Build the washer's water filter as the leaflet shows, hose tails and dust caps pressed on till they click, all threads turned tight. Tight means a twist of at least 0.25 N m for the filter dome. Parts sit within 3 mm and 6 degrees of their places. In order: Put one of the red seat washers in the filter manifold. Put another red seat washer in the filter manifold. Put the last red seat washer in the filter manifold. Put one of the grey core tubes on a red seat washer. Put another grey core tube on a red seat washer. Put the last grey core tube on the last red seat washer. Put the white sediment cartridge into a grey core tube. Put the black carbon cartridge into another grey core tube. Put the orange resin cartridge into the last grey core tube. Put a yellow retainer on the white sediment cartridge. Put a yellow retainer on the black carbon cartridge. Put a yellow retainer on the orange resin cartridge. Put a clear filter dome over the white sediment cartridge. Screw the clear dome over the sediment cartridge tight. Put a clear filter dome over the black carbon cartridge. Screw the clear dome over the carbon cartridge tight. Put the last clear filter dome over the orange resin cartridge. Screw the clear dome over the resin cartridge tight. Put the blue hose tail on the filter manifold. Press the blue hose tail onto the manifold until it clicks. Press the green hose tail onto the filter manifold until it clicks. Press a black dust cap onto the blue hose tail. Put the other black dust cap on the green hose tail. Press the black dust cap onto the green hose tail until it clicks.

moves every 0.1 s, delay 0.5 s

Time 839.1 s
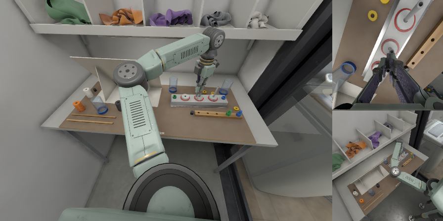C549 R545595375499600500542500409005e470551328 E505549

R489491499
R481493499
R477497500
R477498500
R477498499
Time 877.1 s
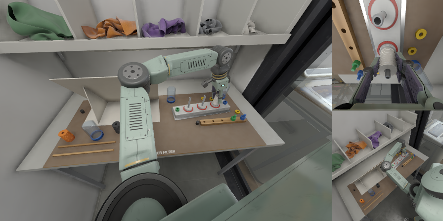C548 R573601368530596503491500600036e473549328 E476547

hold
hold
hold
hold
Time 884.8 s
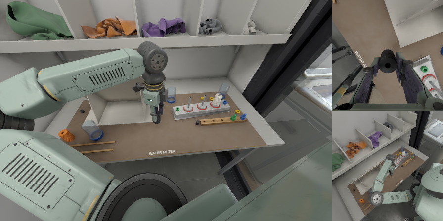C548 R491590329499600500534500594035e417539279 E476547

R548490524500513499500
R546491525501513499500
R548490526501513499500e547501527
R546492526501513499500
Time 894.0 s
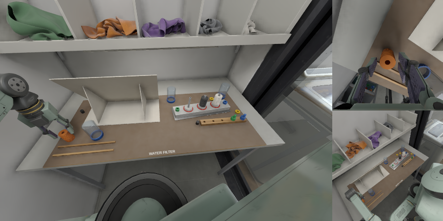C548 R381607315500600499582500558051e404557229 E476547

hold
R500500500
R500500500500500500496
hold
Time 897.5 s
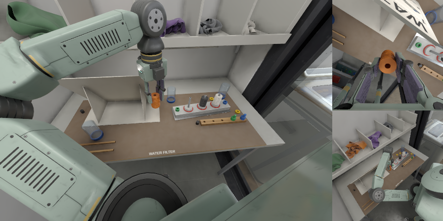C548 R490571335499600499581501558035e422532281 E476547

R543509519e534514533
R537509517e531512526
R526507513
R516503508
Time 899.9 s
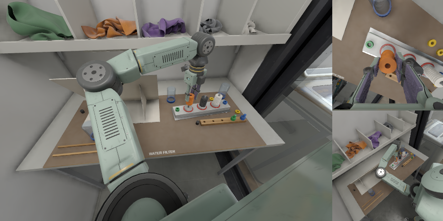C548 R531594360500600500581500558035e452544318 E476547

hold
R500501500500500500515
hold
R500500500
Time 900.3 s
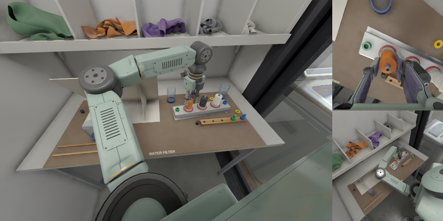C548 R531599359500600500582500558035e451547319 E476547

hold
hold
hold
hold
hold
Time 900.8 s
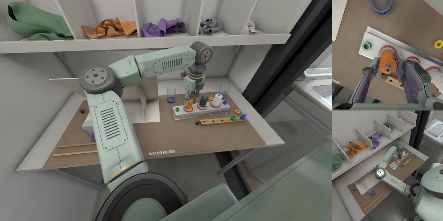C548 R531599359500600500582500558041e451547319 E476547

R500491500
R500481500e503495500
R501471501
R505466503501499501500
R518470511505495503500
R531479519509490504490
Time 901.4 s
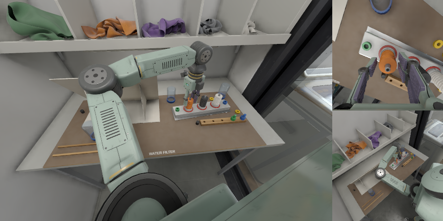C548 R531599359500600500582500558050e451547319 E476547

R538492524510488506500
R540502527511487507500
R541512529512487507500
R539521529511487508500
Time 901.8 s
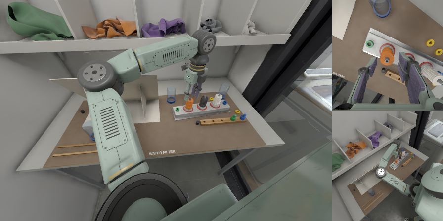C548 R532588360499600501581500558050e453542318 E476547

R534530528510488508500
R530538528508488507500
R522544526506487506500
R514546524503486506500
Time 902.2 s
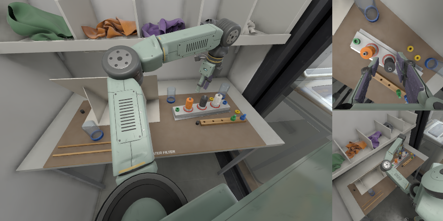C548 R547583370490599513570498571040e473535322 E476547

R503537517499486503500
R495526510497487500500
R492514506497490499500
R494507502497494499500
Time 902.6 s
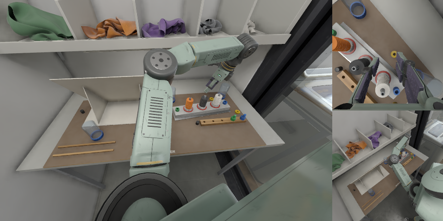C548 R562594382475594523557495582040e496540326 E476547

R496503500
R498501500
hold
hold
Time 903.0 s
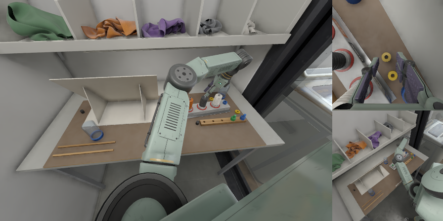C548 R564610389466593516539498592040e510551328 E476547

hold
R499505500
R498510499
R497512500
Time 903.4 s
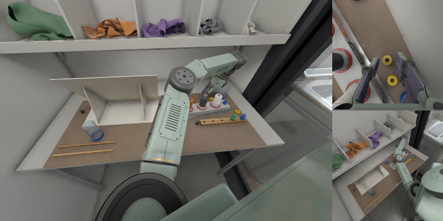C548 R563611390467594512534500594040e510553329 E476547

R497509501500500499481
R498505500
R499502500500500500500
hold
hold
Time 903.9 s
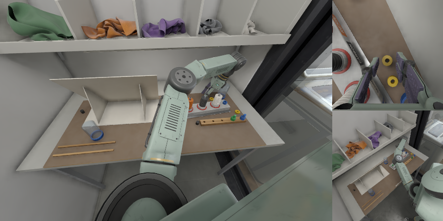C548 R562613389466593512534500594040e510554329 E476547

hold
R500500500500500500493
hold
hold
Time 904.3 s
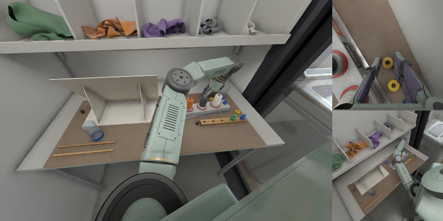C548 R561616390467594512534500594028e508555330 E476547

R502493499
R504487498
R507485498502501501500
R508486497503504502500
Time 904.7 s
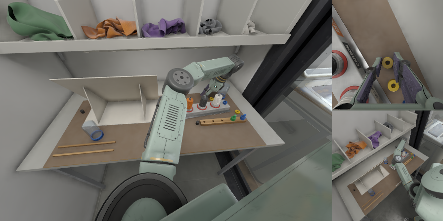C548 R561616390467594512534500594027e508555330 E476547

R511478494505507503500
R513468491506509503500
R514459487503508501500
R513457484500506500500
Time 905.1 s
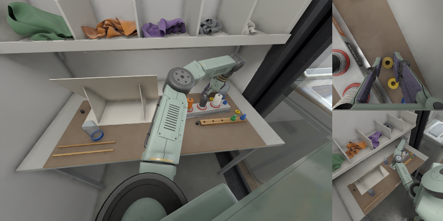C548 R562613389467594512534500594027e509554329 E476547

R515458477497504499500
R517464471495503499500
R515478467495501499500
R511492467496501499500
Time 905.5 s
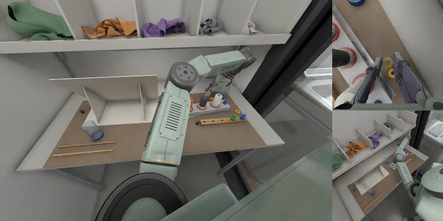C548 R567604387465591522542495590027e511547327 E476547

R507501475497501499500
R503503484
R501502492
hold
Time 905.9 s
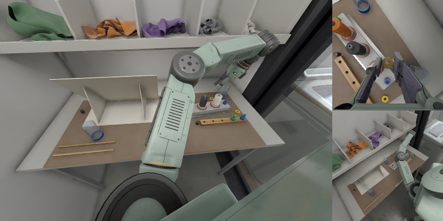C548 R573586377468592521549497587027e513539323 E476547

hold
hold
R495501503
R491502505
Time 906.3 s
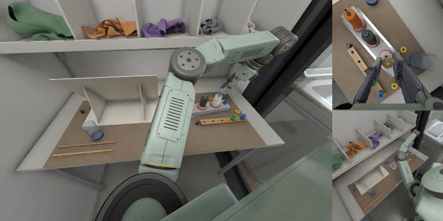C548 R576585366469593518550500587027e512537322 E476547

R491505505
R494508504
R497509502
R499509501
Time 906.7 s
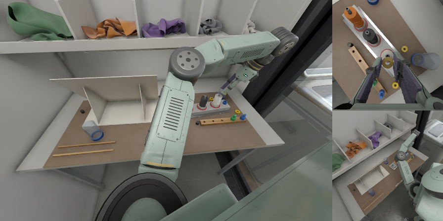C548 R576585366469593518550500587027e511537322 E476547

R500509500
R500508500
R499505500
hold
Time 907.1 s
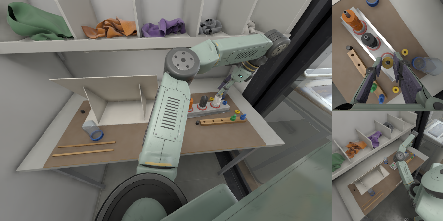C548 R573587368469594518550500587027e508537323 E476547

R500502500
hold
R500502500499500500513
hold
